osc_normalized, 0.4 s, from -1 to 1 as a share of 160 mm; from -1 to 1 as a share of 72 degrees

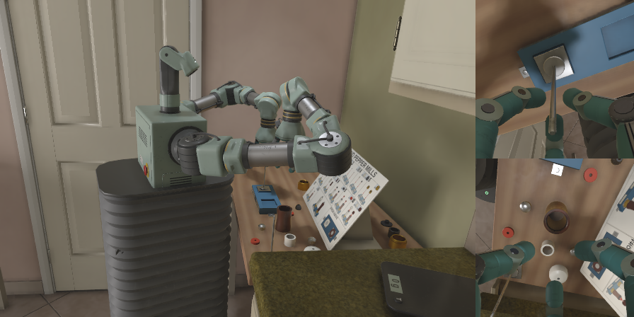R 355 -217 234, -1 0 -100, 82 -58 -1, 43, tips 0 -30 146, 26 15 146, -26 15 147. L 424 39 150, 0 1 -100, -20 -98 -1, 20, tips 0 18 147, 15 -9 147, -16 -9 146. Base. Camera -243 -1073 605, 41 85 -33, 90 -42 4

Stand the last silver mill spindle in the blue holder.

[-0.002, 0.000, 0.001, 0.000, 0.000, 0.000, 0.39, 0.000, 0.000, 0.000, 0.000, 0.000, 0.000, 0.000, 0.000, 0.000, 0.210, 0.004, 0.246, -0.003, 0.005, 0.007, 0.72, 0.000, 0.000, 0.000, 0.000, 0.000, 0.000, 0.000, 0.000, 0.000, 0.000, 0.000, 0.000]
